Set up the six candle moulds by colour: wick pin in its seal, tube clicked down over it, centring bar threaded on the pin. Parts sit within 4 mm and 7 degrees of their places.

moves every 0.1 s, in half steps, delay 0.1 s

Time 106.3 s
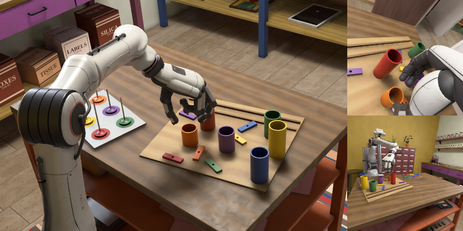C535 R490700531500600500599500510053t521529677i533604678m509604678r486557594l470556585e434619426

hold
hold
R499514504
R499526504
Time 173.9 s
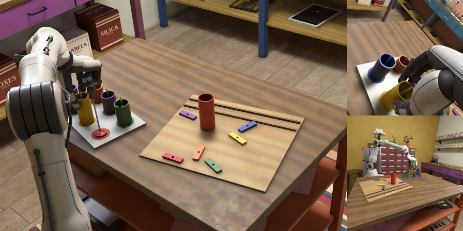C535 R407699568498600503531498595038t522536676i534594677m508596677r485561579l468560572e424621436

R500530502
R500520502
R500510502
R500504502
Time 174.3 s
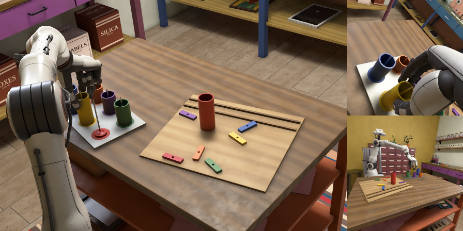C535 R407699568498600502531499595038t522536676i534594677m508596677r485561579l468560572e424622436

R498498502
R498498502
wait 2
Rt501518496i499492498m500491497
Rt500499500i500499500m500499500
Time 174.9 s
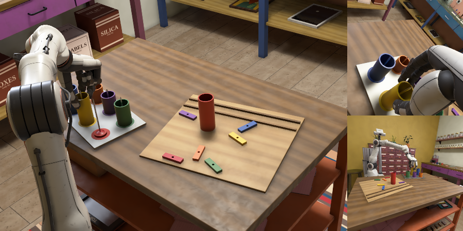C535 R407698568499600501531499595039t522536676i534595677m509596678r485561579l468560572e424621436

Ri500501500m500501500
Rt500499500i500502500m500501500
Rt500499500i500502500m500502500
Rt500498500i500502500m500502500
Rt500495500i500505500m500506499r500498505l501497503
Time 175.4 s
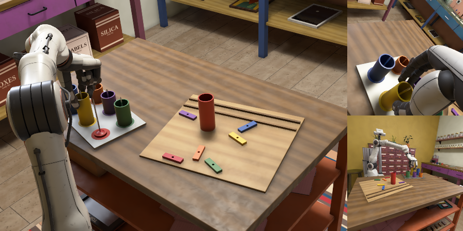C535 R407698568499600501531499595044t522533676i534597678m509599678r485561579l468560572e424621436

Rt500496500i500505500m500505500l500498503
Rt500498500m500503500r501496506l500498506
Ri499502500r500499507l501499504
Rl502497505
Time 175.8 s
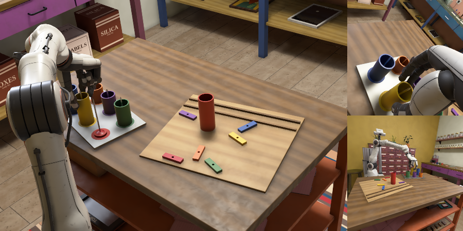C535 R407698568499600501531499595053t522529676i534602678m509604678r486558584l468558576e424621436

Rr500500506l502498505
Rr500500503
Rr500500503
Rr500500502l500500502
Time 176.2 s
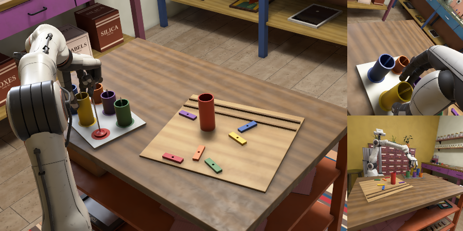C535 R407698568499600501531499595053t522529676i533603678m509604678r486557592l470555582e424621436

R500498502
R500486502
R501468504l500501501
R505452503
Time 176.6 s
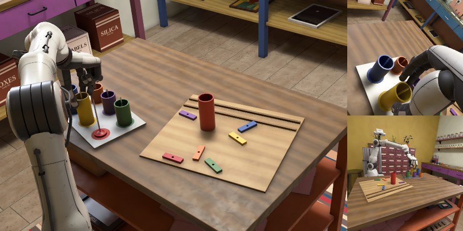C535 R407694567499600501531499595053t522529676i533603678m509604678r486557594l470555584e424621435

R518446501
R540452497
R564464492
R585474488
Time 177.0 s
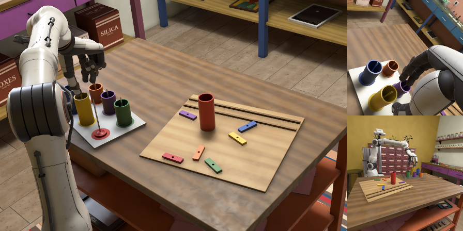C535 R413684566499600501531499595053t522529676i533603678m509604678r486557594l470556585e426621433

R597486486
R603496485498500498500
R603504485
R601506485
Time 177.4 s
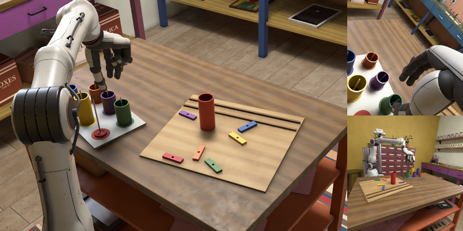C535 R438681562498600501531500595053t522529676i533603678m509604678r486557594l470556585e431619427

R601508485
R603510485
R603510485
R603508483
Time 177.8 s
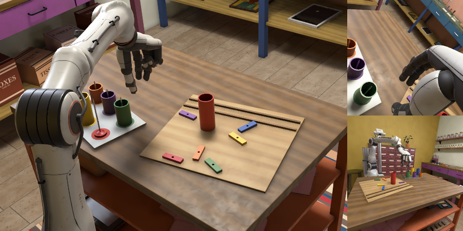C535 R461682558499600501530500595053t522529676i533603678m509604678r486557594l470556585e434619426

R603508483
R603510485
R603510485
R601510485
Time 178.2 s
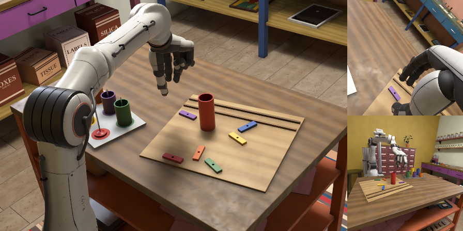C535 R483683553499600501530500595053t522529676i533603678m509604678r486557594l470556585e438619427

R595510486
R581514489
R561512491
R540512495497502496500
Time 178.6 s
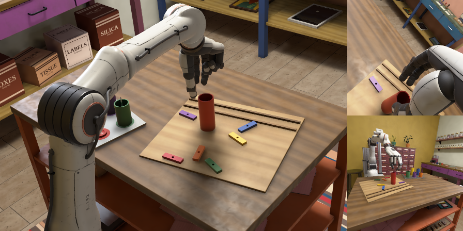C535 R501685550499600500530500595053t522529676i533603678m509604678r486557594l470556585e443621431

R520508500
R507508503500500498500
hold
hold
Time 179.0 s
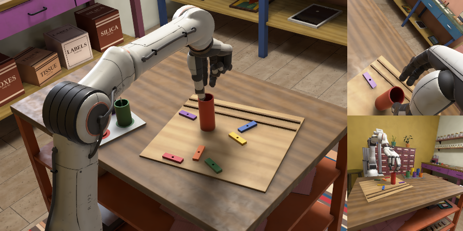C535 R504686549500600500531500595053t522529676i533603678m509604678r486557594l470556585e444621431

R499502504
R499508504
R499518504
R500534502
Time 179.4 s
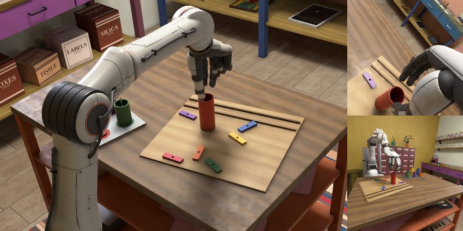C535 R504687549500600500531500595053t522529676i533603678m509604678r486557594l470556585e443621431

R500544502
R500544502
R499534504
R498520502
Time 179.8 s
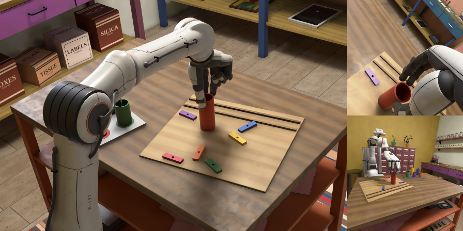C535 R504696549500600500531500595053t522529676i533603678m509604678r486557594l470556585e444621432

hold
hold
hold
Rt500504500i500496500m500495500
hold
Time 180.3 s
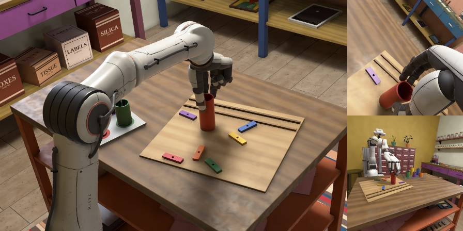C535 R504696549500600500531500595053t522529676i533603678m509604678r486557594l470556585e444621431

Rt500504500i500496500m500495500
Rt500503500i500496500m500495500
Rt499503500i500496500m500495500
Rt499498500i500496500m501500500
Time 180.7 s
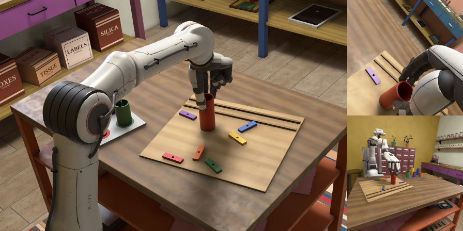C535 R504696549500600500531500595043t522533676i533598678m509598678r486557594l470556585e444621431

Rt500505500i500498500m500497499
Rt502519496i499493498m500491497r500501497l501500497
Rt503533491i499487496m499485494r500500496
Rt503535489i498484496m499483494r500500496l501501496
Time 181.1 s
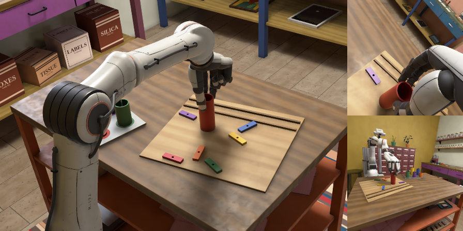C535 R504696549500600500531500595040t522535676i533596678m509596678r486558592l470556583e444621431

Rt503535489i498483495m499481493r500500496l501501496
Rr500500496
Rt503531491i498484496m500483494r500500496l501501497
Rt502525494i498488498m500487496r500501496l500501497
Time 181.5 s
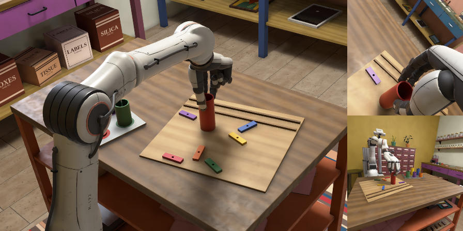C535 R504696549500600500531500595038t522536676i534595678m508595678r486557587l470557579e444621431

Rt502524494r500501496l500501497
R499498504i498489497r500501496l500501497
R499488504r499501496l500501497
R493466503
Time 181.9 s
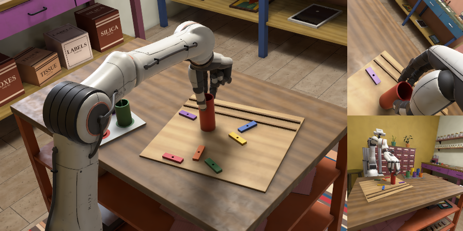C535 R504696549500600500531500595039t521535676i533595678m508596678r486558583l470558575e444621431

R482442503t503529492i499487496m500486495r499502498l500501498
R466428504t503532490i498485496m500484494
R448428504t504536489i498483495m500482493r500502499
R430434505r500502499
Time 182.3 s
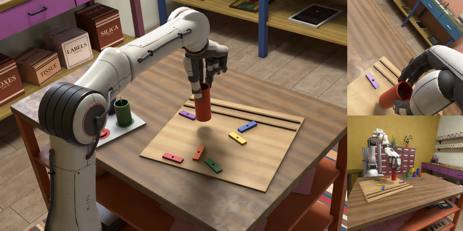C535 R500684549500600500531500595039t521536676i534595678m509596678r486560580l469559573e442620429

R420444505
R411454504
R407464503
R405472504
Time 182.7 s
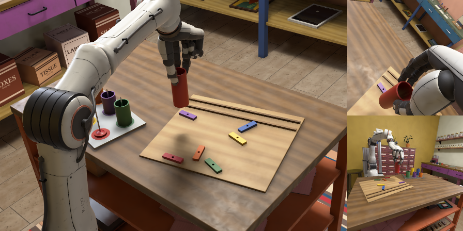C535 R481670549501600500531499595038t522536676i534595678m509596678r486561579l469560572e435618423

R403476504
R401478504
R401482504
R401484504
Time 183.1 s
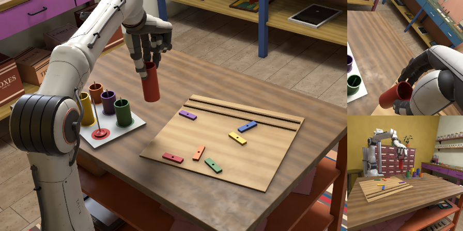C535 R459664549501600500531500595038t522536676i534595678m509596678r486561579l469560572e432618418

R401484504
R401484504
R399486505
R409488505
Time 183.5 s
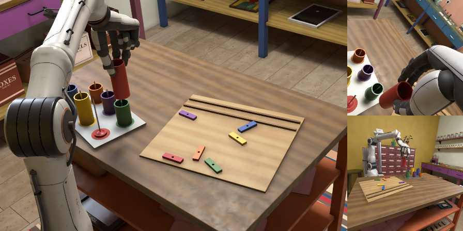C535 R437660549500600500531500595038t522536676i534595678m509596678r486561579l469560572e430618418

R421492505
R442498503
R464504505
R482504503
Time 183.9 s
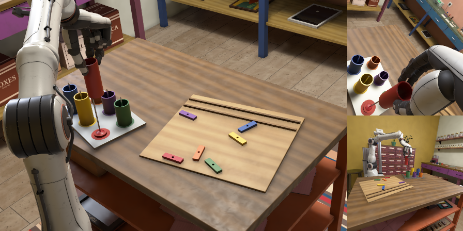C535 R423659549501600500531500595038t522536676i534595678m509596678r486561579l469560572e429618419

Rt505535488
hold
hold
R499502504
